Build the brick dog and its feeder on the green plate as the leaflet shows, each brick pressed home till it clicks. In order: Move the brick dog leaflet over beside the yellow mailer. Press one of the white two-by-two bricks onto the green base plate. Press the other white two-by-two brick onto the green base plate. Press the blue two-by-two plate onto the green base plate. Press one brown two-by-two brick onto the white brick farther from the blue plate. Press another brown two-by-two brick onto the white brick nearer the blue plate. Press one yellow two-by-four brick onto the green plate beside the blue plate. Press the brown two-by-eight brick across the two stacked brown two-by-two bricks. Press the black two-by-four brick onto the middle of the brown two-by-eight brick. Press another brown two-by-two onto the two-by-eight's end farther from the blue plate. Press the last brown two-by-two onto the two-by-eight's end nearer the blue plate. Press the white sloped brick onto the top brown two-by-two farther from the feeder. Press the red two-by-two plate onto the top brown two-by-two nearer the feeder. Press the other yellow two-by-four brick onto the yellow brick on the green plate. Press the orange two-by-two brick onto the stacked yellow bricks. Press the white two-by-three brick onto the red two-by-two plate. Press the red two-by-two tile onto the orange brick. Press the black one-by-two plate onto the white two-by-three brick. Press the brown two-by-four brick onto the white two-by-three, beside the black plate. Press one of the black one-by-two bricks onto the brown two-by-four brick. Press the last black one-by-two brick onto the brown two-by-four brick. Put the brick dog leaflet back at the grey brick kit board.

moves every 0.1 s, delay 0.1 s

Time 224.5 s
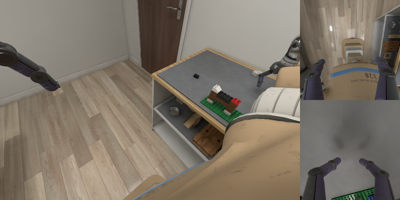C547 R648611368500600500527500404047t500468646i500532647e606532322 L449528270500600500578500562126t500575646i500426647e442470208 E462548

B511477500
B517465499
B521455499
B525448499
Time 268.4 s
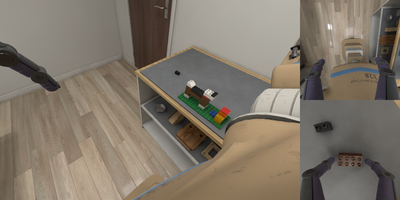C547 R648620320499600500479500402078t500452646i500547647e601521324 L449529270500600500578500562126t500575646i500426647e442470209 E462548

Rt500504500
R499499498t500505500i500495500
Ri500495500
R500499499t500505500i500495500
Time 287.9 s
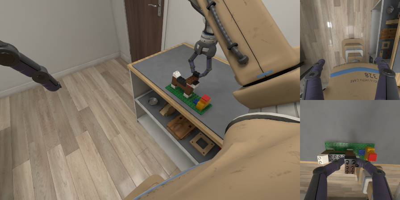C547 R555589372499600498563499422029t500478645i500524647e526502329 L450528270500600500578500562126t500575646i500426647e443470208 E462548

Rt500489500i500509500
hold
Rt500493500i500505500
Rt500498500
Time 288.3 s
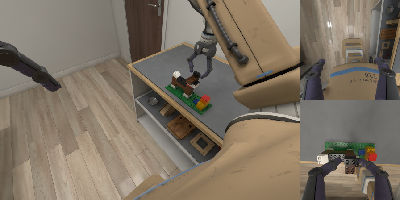C548 R555589372499600498563499422046t500469646i500531647e526503329 L450528269500600500578500562126t500575646i500426647e443470208 E462548

hold
R500497499
R500490499
R503483498500501500500
R519486493500504500500
R538493489500506500500
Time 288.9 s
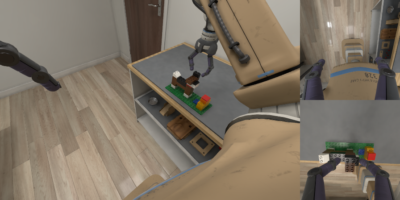C548 R555586372499600498563499422047t500468646i500532647e527501328 L450528269500600500578500562126t500575646i500426647e443470208 E462548

R551497487501508500500
R558498486501509499500
R560498484500510499500
R560498484500510500500
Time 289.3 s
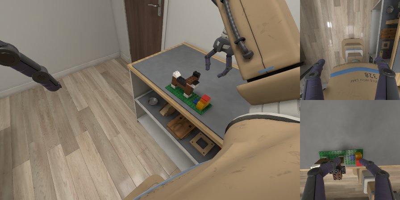C548 R579584367499600499552499415047t500468646i500532647e542499332 L450528270500600500578500562126t500575646i500426647e443470208 E462548

R559498485500510499500
R560499484500510499500
R559499485501510499500
R558500485501509499500
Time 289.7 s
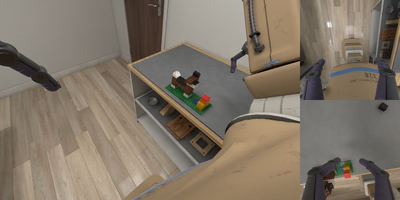C548 R601584362499600498540499408047t500468646i500532647e557500334 L450528269500600500578500562126t500575646i500426647e443470208 E462548

R558503485500509499500
R558506485500510499500
R557510485501510499500
R557515485501510499500
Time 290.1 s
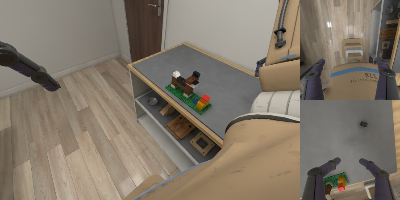C547 R626586356499600499527499404047t500468646i500532647e580503330 L449528270500600500578500562126t500575646i500426647e442470208 E462548

R553524487501510499500
R547532489501509499500
R534538492501509499500
R520539494501508499500
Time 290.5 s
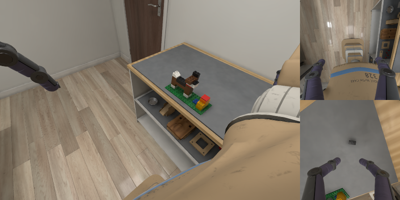C547 R649597351499600499513499401047t500468646i500532647e602515320 L449528270500600500578500562126t500575646i500426647e442470208 E462548

R510531497501505498500
R504519498501503498500
R501508498
hold
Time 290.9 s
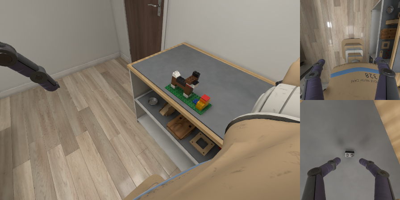C547 R655611350499600500504500400047t500468646i500532647e607525319 L449528270500600500578500562126t500575646i500426647e442470208 E462548

hold
R499498499500500500500
hold
hold
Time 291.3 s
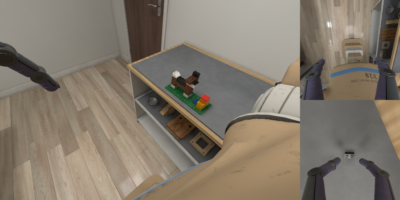C547 R655611350500600500504500400047t500468646i500532647e607526319 L449528270500600500578500562126t500575646i500426647e442470208 E462548

hold
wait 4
R498502498
R497507499
R498514499500499500500
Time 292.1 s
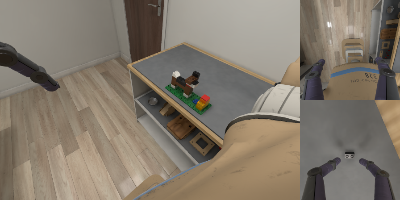C547 R654613350500600500504500400047t500468646i500532647e607526319 L449528270500600500578500562126t500575646i500426647e442470208 E462548

R499518498
R500516498
R499510498
hold
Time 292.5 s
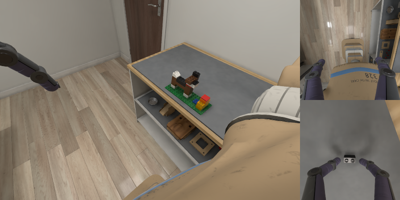C547 R654620350500600500505500400047t500468646i500532647e608531319 L449528270500600500578500562126t500575646i500426647e442470208 E462548

hold
hold
Rt500504500i500495500
R499499499
Rt500504500i500495500
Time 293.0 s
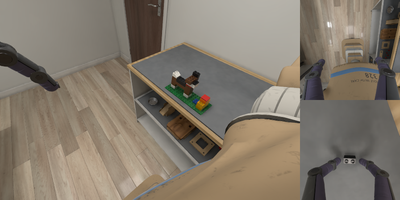C547 R654620350500600500505500400044t500469646i500530647e608531320 L449528270500600500578500562126t500575646i500426647e442470208 E462548

Rt500504500i500495500
Rt500504500i500495500
Rt500504500i500495500
Rt500504500i500495500
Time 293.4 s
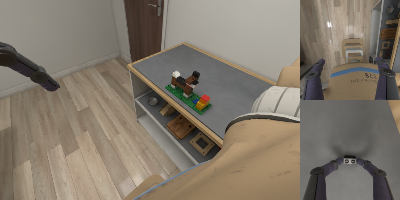C547 R654620350500600500505500400033t500474646i500524647e608531320 L449528270500600500578500562126t500575646i500426647e442470208 E462548

Rt500504500i500495500
Rt500499500i500499499
Rt500512496i500481493
Rt500525489i500464481
Rt500534482i500455471
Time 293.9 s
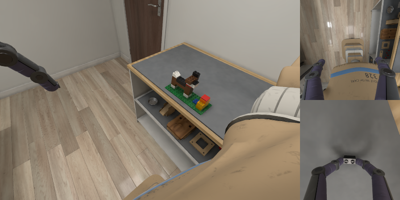C547 R654620350500600500505500400026t500477645i500520646e608531320 L449528270500600500578500562126t500575646i500426647e442470208 E462548

R499494498t500533483
R499485498i500455471
R497472499500497500500
R494459499500495500500
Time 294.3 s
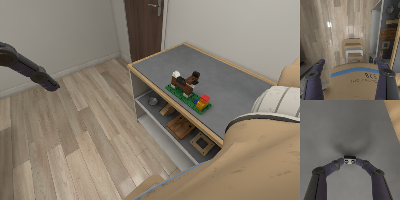C547 R654615350500600500507500400024t500479645i500520646e607527320 L449528270500600500578500562126t500575646i500426647e442470208 E462548

R487451500500493500500
R477445501500492500500
R467447502500491500500
R457455504500491501500
